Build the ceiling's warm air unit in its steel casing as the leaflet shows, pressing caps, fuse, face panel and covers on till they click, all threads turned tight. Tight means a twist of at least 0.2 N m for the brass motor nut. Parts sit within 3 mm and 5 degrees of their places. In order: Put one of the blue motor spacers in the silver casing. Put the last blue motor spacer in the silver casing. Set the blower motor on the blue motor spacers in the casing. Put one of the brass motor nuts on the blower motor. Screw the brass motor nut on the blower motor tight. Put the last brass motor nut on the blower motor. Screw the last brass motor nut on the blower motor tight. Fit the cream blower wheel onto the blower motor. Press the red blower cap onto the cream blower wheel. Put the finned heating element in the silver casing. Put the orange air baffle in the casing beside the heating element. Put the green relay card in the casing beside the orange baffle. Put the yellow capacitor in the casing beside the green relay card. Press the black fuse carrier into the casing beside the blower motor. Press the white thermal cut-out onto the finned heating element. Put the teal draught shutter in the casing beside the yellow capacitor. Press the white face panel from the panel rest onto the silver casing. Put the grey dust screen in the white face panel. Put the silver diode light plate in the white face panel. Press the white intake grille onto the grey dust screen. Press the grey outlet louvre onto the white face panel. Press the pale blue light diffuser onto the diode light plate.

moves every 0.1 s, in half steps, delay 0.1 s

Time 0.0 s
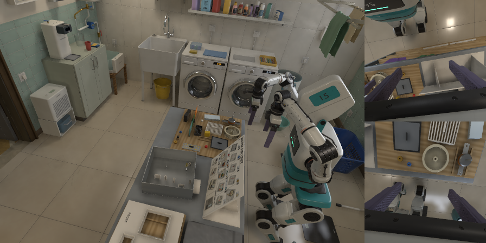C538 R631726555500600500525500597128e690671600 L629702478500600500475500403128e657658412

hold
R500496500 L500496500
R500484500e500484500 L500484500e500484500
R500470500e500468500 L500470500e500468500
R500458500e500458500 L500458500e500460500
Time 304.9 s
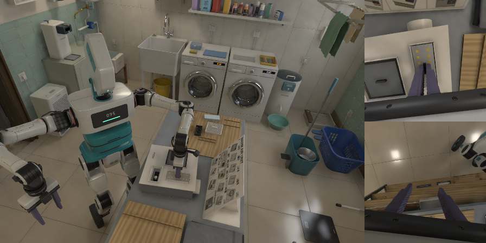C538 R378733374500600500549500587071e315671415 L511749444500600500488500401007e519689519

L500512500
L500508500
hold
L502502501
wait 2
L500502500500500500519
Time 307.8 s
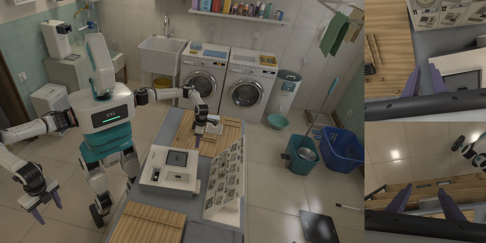C538 R378733374500600500549500587071e315671415 L541744504499600500481500402026e523690573

L548516595502504501500
L548516593503504499500
L547516592501504498500
L548514595500504500500
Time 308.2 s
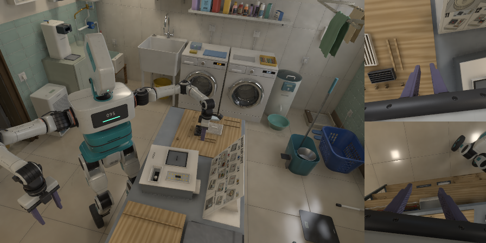C538 R378733374500600500549500587071e315671415 L552748525500600500478500402026e517692588

L548514595500504500500
L548516595501504498500
L548516595501504498500e480504530
L548516593e483506523
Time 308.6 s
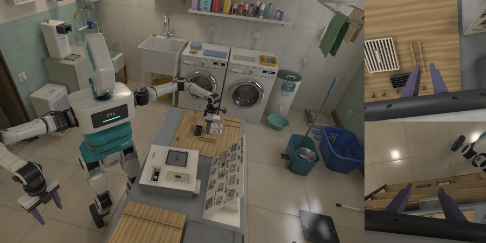C538 R378733374500600500549500587071e315671415 L563752549500600500475500403026e509692600

L548516593500502500500e488504519
L547516592e491500513
L545518591501502498500e495500509
L543520586e501500503
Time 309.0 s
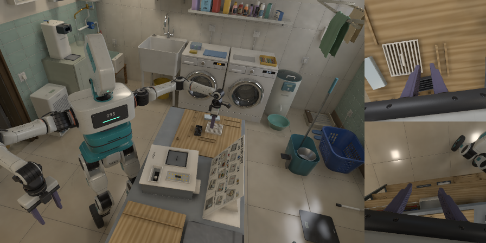C538 R378733374500600500549500587071e315672415 L572755567499600500474499404026e507692602

L536522573e504500497
L527524552e506500497
L515526528503502499500e505500496
L508522511e502500496
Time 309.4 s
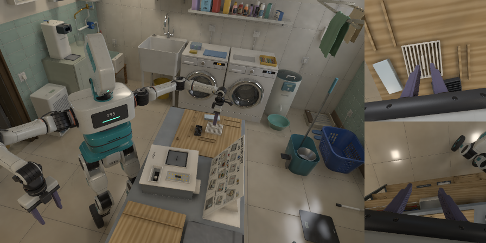C538 R378733374500600500549500587071e315671415 L580761581499600500473500404026e508692602

L503512504e500500500
Le499500502
hold
hold
L501518498498498499500
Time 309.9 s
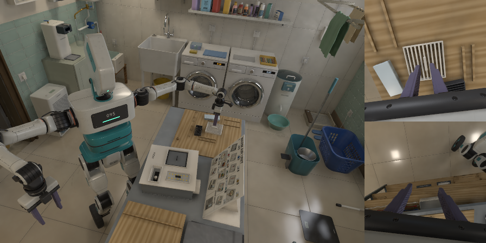C538 R378733374500600500549500587071e315671415 L580762582499600501472500404026e508692602

L501536498
L501540498
L501534498
L500520500
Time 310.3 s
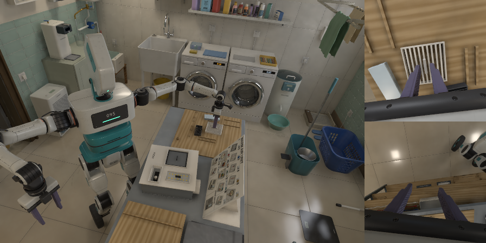C538 R378733374500600500549500587071e315671415 L580768581500600500473500404026e508693601

hold
hold
L500500500500500500474
hold
hold
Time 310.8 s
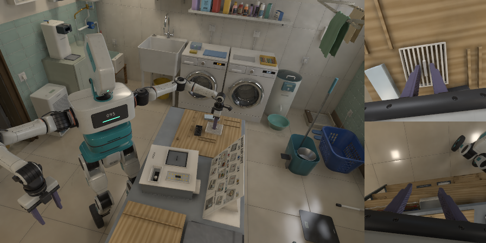C538 R378733374500600500549500587071e315671415 L580771581500600500473500404026e508693601

hold
hold
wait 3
L500496500
L500480500
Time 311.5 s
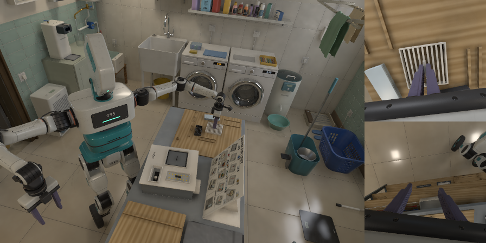C538 R378733374500600500549500587071e315671415 L580771581500600500473500404007e508693601

L498460499
L495438493
L489422483
L474422464500504500500
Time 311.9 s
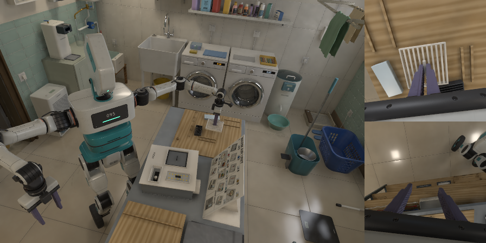C538 R378733374500600500549500587071e315671415 L579758579500600500473500404007e507692603

Re500498500 L460434443500508500500e494506508
L449452426502514501500
L442466416501522503500
L437480413501530503500
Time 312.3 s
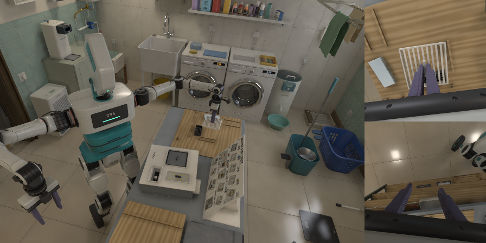C538 R378733374500600500549500587071e315671415 L568746565501600501463501407007e506693604

L436486410499536502500
L437488409499542502500
L437490409498546504500
L437490409498548504500
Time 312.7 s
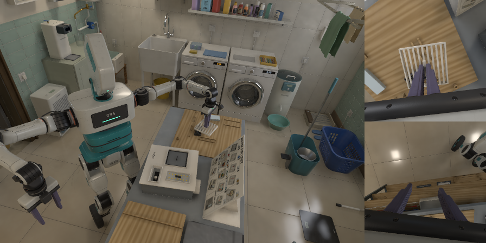C538 R378733374500600500549500587071e315671415 L555743545501600501437501423007e508692602

L436488410499550502500
L438488411499552502500
L438490411499552502500
L438490411499552502500
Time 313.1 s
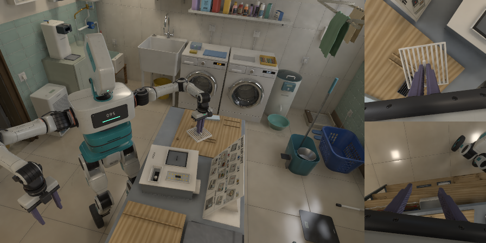C538 R378733374500600500549500587071e315671415 L543741528501600501414501448007e512691596

L438488411499552502500
L438488411499548502500e531490433
L438488411499544502500e529484427
L438488411500538500500
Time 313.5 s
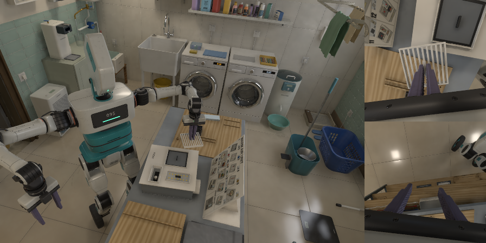C538 R378733374500600500549500587071e315671415 L529739508500600501401500484007e520690582

L440490412500534500500
L440494412499528502500
L442500416497520501500
L451510429497512501500
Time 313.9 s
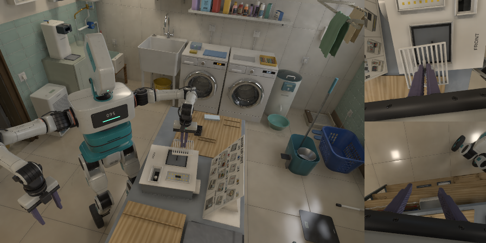C538 R378733374500600500549500587071e315671415 L516737489500600501400500508007e525688563

L462520447497506501500
L478528468
L492528489
L498518499500500500500e500502500
